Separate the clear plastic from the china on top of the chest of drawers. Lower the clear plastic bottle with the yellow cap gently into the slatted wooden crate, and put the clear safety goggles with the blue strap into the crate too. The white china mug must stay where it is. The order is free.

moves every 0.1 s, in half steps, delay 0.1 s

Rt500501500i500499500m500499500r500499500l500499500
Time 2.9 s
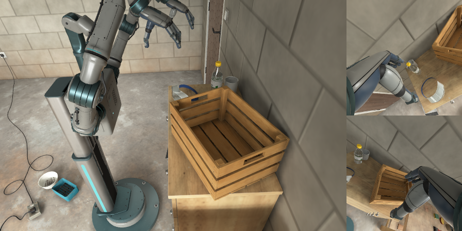C540 R490580444500600500600500499093t515490622i521603619m504605623r487605619l472601598e431594393 L508595525499600500400499501093t515510622i521397619m504395623r487394619l472398598e435603571

R500508508t500512500i500489503m500488500r500488500l500492504
R503522520i500490503
R506540538t500510500m500490500r500491499
R508558554i500499501l501500500
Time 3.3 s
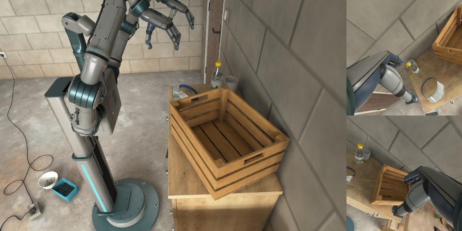C540 R490584448500600500600500499077t515501622i521594622m504594623r488594620l472594602e432595393 L508595525499600500400499501093t515510622i521397619m504395623r487394619l472398598e435603571

R509574566t500503500m500499500r500499500l501498501e526514497
R509580574t501510500i500496501m500498500e530514503
R511580574500498500500t500503500i500497501m500499500l500498501e530514509
R511580574500492502500t500508500i500494501m500497500e535514512
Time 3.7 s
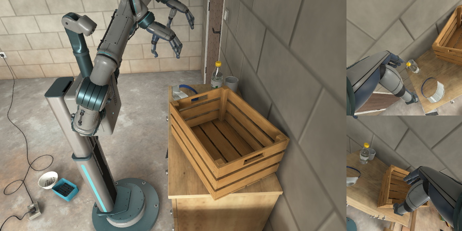C540 R492601463500600500600500500068t515509622i521591622m504591623r488593619l472592603e438598394 L508595525499600500400499501093t515510622i521397619m504395623r487394619l472398598e435603571

R509582574502488502500t500494500i500501500m500501500e539518512
R509582574502486502500t500494500e541520516
R511582572500482504500e543522520
R511580572500480504500e545524524
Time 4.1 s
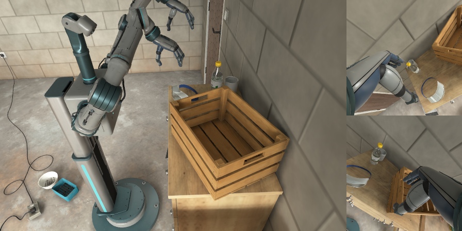C540 R494619479497600499599503510073t515504622i521592622m504592623r488593619l472592603e446602398 L508595525499600500400499501093t515510622i521397619m504395623r487394619l472398598e435603571

R511580574502480504500e547528528
R511580574502480504500e547530532
R511580574500480504500e546532536
R511580574500480502500e546534542
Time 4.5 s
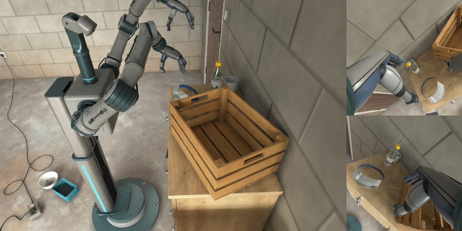C540 R496636495494600499597506525074t515503622i521592622m504592623r488593619l472592603e456608405 L508595525499600500400499501093t515510622i521397619m504395623r487394619l472398598e435602571

R511582574500482502500e544538544
R511580574500482504500e540540548
R511582574500482504500e536542550
R511582574500482502500e534544553
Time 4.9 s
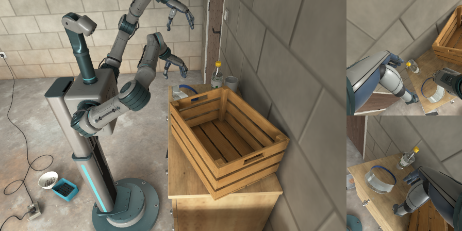C540 R498653511492600497592509538074t515503622i521592622m504592623r488593619l472592603e465616416 L508595525499600500400499501093t515510622i521397619m504395623r487394619l472398598e435603571

R511580572500486502500e528542555
R511576566500492500500e522538553
R508568554502496500500e516534545
R506550536e509524530
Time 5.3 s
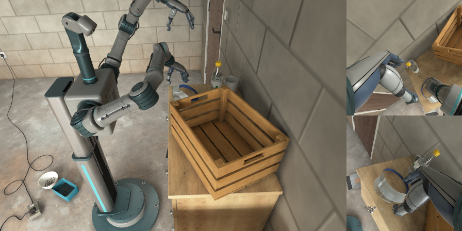C540 R500670525491599496588510546074t515503622i521592622m504592623r488593619l472592603e470624427 L508595525499600500400499501093t515510622i521397619m504395623r487394619l472398598e435602571

R505530518e505514516
hold
R500502500
hold
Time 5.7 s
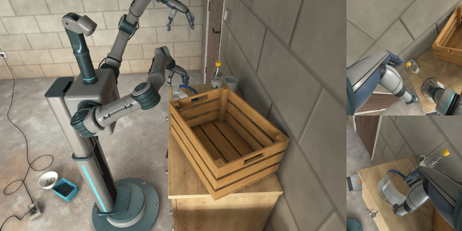C540 R500674527491600497588510546074t515503622i521592622m504592623r488593619l472592603e471626430 L508595525499600500400499502093t515510622i521397619m504395623r487394619l472398598e435603571

hold
R500508500
R498522498500498500500t500502500i500499500m500499500r500499500l500499500
R498542498500496500500t500505500i500495501m500495500r500495500l500496502
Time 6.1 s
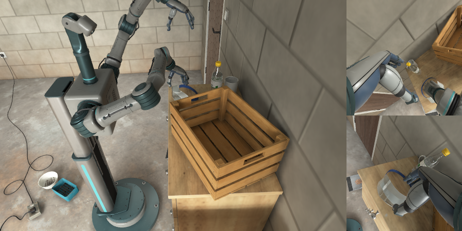C540 R500676527491600497588509546074t515503622i521592622m504592623r488593619l472592603e471627429 L508595525499600500400499501093t515510622i521397619m504395623r487394619l472398598e435603571

R496558498500496500500t500505500i500496501l500497501e510524496
R496556498t500501500m500501500r500496500e510526496
R496546498t500508500i500494501m500499500l500499500e508522498
R498528498t500501500i500499500m500498500
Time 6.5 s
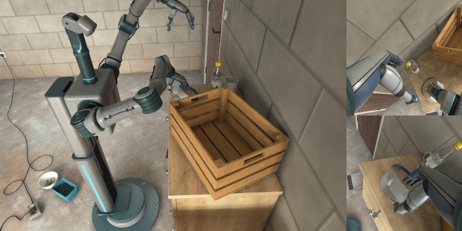C540 R499687527491600497587509548065t515508622i521586623m504590623r488588619l472589604e473632428 L508595525499600500400499501093t515510622i521397619m504395623r487394619l472398598e435603571

R498510500t500508499i500496500m500495499l500499500
Rt500498500i500503500m500499500
R500500500t500509499i500497500m500497500r500495500l500497501
Rt501517497i499492500m500495500r500494500l500495502
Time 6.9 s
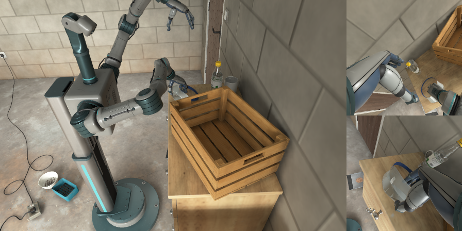C540 R499688527491600497587509548058t515513622i521585623m504586623r488586620l472587605e473632428 L508595525499600500400499501093t515510622i521397619m504395623r487394619l472398598e435603571

Rt502528493i499484500m500491499
Rt502526493i499485499m500491499r500496500l500496501
Ri500484498m500493498r500496500l500499500
R500492500t501522493i500482498m500495499r500495500l500498500
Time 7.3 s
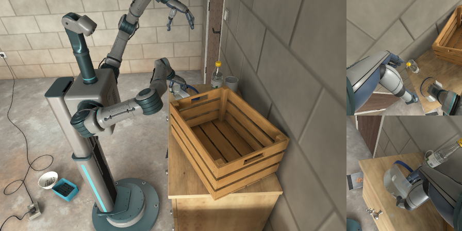C540 R499688527491600497587509548040t516524621i520580623m504577622r488581620l472584606e473632428 L508595525499600500400499501093t515510622i521397619m504395623r487394619l472398598e435603571

R500480500t501523492l500501500
R500464500t501524491i500481498m500494500r500495499l500502499
R500450500t501527490i500479497m500492499e494482500
R498450500l500499500e494484500
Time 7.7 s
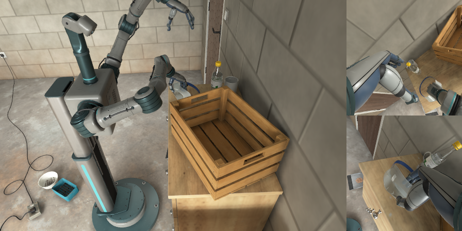C540 R499681527491600497587509548039t516524621i520579623m504576622r488581619l472586605e472629428 L508595525499600500400499502093t515510622i521397619m504395623r487394619l472398598e435603571

R500462500i501479497e494486500
R500476500e496490502
R500490500l500502499
Rt502528489l500503499
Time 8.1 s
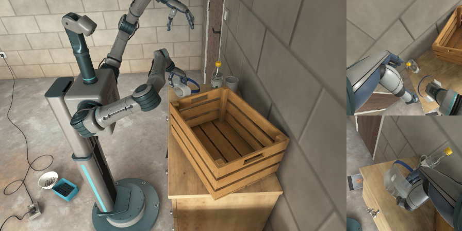C540 R499676527491600497588509547039t516523621i521579623m504576622r488581619l472585605e471627428 L508595525499600500400499502093t515510622i521397619m504395623r487394619l472398598e435603571

Rl500504499
Rl500505499
R500490496
R502472492l500501500
R505450476
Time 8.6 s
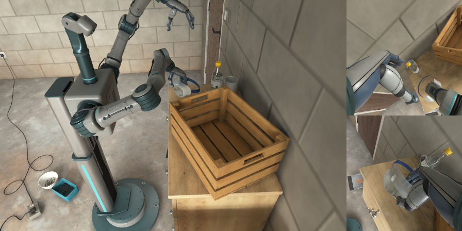C540 R499674526491600497587510548039t516524621i521579623m504576622r488581619l472591604e471626428 L508595525499600500400499501093t515510622i521397619m504395623r487394619l472398598e435603571

R508432458e491478466
R512422443l500498501e490480454
R515420433e486478449
R517420425498502500500e482476447
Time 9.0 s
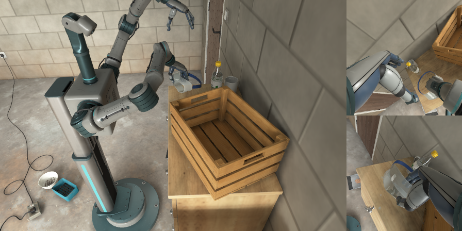C540 R501660517491600497588509548039t516524621i521579623m504576622r488581619l472589604e468621418 L508595525499600500400499502093t515510622i521397619m504395623r487394619l472398598e435603571

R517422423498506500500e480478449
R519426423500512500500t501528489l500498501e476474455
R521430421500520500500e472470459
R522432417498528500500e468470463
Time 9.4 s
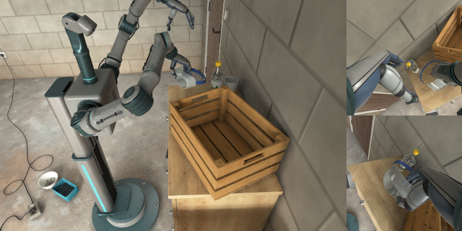C540 R505643500491600498590509542039t516523621i521579623m504576622r488581619l473588605e463615407 L508595525499600500400499501093t515510622i521397619m504395623r487394619l472398598e435603571

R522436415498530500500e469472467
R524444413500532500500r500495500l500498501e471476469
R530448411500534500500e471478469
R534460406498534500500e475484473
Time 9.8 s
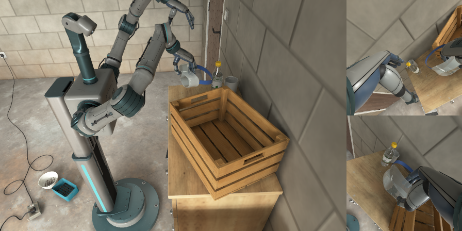C540 R511630482491600500598509520039t515523621i521578623m504576622r488581619l473586605e456610400 L508595525499600500400499502093t515510622i521397619m504395623r487394619l472398598e435603571

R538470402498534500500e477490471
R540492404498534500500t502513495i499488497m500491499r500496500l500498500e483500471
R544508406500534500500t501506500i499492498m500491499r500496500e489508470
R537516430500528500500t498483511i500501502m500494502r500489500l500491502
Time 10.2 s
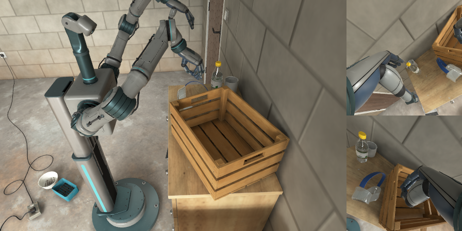C540 R519626461491600502599509494000t517550612i520558620m504565621r488575619l473584606e452610393 L508595525499600500400499501093t515510622i521397619m504395623r487394619l472398598e435603571

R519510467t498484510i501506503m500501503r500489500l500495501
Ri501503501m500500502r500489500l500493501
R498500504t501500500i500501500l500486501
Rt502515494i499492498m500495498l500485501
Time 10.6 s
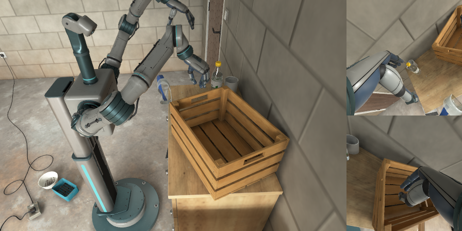C540 R523627454491600503598509485012t515536622i521562623m504562623r488562619l473576607e452611392 L508595525499600500400499501093t515510622i521397619m504395623r487394619l472398598e435603571

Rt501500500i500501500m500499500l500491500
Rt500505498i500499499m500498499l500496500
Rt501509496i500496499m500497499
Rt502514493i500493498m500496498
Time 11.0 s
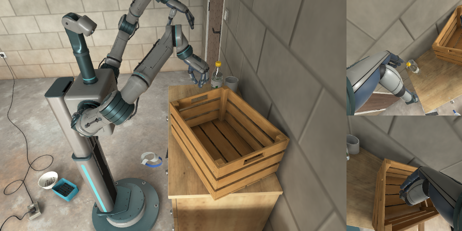C540 R523627454491600503598509485002t516543619i521560622m504560622r488560619l473563608e452611392 L508595525499600500400499501093t515510622i521397619m504395623r487394619l472398598e435603571

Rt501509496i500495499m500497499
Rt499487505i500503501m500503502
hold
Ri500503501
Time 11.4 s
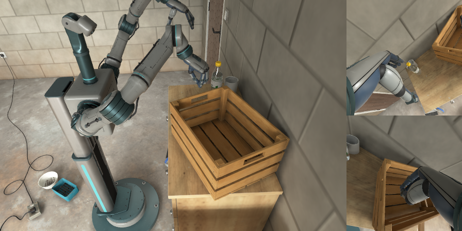C540 R523627455491600503598509485000t516543619i521559622m504558622r488560619l473563608e452611392 L508595525499600500400499501093t515510622i521397619m504395623r487394619l472398598e435603571

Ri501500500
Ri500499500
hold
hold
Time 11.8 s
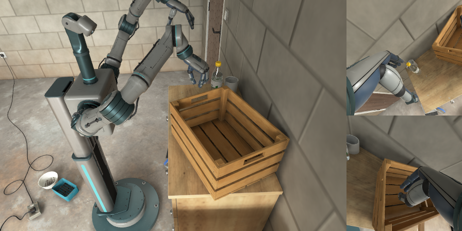C540 R523627455491600503598509485010t515535622i521560622m504560623r488560619l473563608e452611392 L508595525499600500400499501093t515510622i521397619m504395623r487394619l472398598e435603571

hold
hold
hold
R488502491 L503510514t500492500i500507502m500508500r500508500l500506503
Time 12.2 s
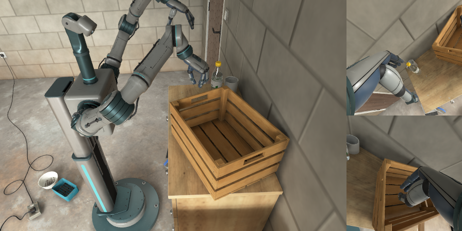C540 R523627455491600503598509485010t515535622i521560622m504560623r488560619l473563608e452611392 L508595525499600500400499501093t515510622i521397619m504395623r487394619l472398598e435603571

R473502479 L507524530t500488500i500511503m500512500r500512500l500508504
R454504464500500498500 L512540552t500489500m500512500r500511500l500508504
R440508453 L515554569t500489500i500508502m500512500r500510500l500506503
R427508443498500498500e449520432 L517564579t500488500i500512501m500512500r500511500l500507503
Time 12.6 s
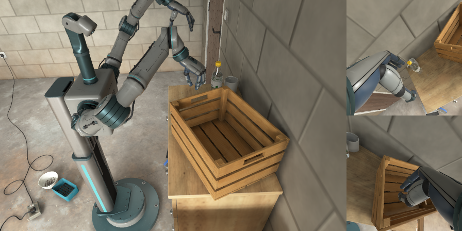C540 R515628449492600503599508485010t515535622i521560622m504560623r488560619l473563608e445612382 L510601533499600500400499502076t515498622i521407622m504407623r488406620l472407603e433609578

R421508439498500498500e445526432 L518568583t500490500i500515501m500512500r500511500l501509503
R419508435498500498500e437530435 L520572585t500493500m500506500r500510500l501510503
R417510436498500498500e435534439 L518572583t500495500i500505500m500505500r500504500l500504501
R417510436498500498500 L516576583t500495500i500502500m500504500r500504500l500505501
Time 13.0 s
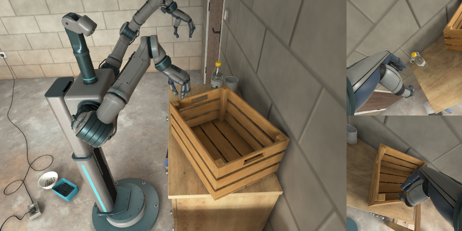C540 R499630435495600502599505485010t515535622i521560622m504560623r488560619l473563608e432619368 L514616551499600499400499501051t515487622i521422623m504419623r488420620l473417606e430622589

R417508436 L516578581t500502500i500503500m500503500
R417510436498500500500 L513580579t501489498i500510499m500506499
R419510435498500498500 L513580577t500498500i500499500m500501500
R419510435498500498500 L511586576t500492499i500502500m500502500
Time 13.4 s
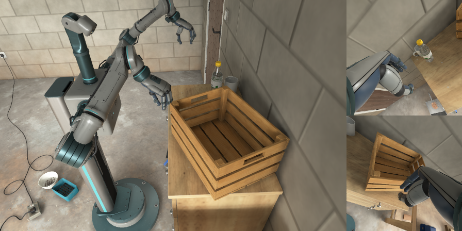C540 R481633421498600501599503485010t515535622i521560622m504560623r488560619l473563608e417630357 L517633569499600500400499501039t516480622i521428623m504425623r488422620l473421607e425634596

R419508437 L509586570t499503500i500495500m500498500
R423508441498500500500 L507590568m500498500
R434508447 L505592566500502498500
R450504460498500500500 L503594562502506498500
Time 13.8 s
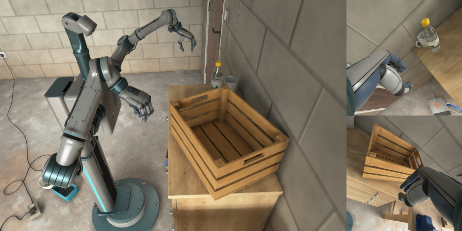C540 R465634408500600501599500485010t515535622i521560622m504560623r488560619l473563608e407645353 L519652584499600500400499502043t515481622i521424623m504423623r488422620l473421607e418645600

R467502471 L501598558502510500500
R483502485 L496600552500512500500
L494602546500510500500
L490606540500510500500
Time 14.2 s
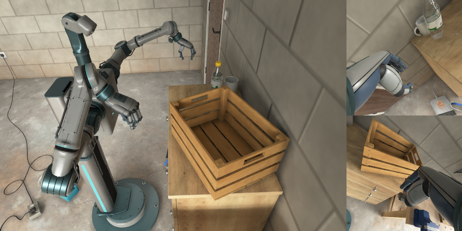C540 R458635403500600500599500485010t515535622i521560622m504560623r488560619l473563608e405650352 L518674596500600500400500509044t515482621i521423623m504423623r488422620l473421607e412653601

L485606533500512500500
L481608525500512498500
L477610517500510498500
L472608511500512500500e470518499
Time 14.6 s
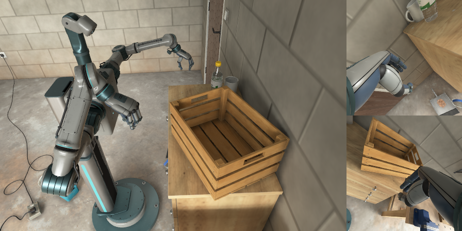C540 R458635403500600500599500485010t515535622i521560622m504560623r488560619l473563608e405649352 L515697602500600500402500518044t515482621i521423623m504423623r488422620l473421607e405660601

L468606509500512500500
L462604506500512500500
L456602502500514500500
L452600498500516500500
